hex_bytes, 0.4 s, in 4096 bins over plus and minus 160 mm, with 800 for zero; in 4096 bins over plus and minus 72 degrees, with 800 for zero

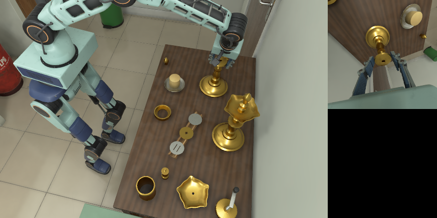R 233 749 716, 6 93 37, -94 -7 33, 58. Base. Camera 932, -1 84 54, 100 1 0

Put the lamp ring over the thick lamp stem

80780A836800800800A4A800800800
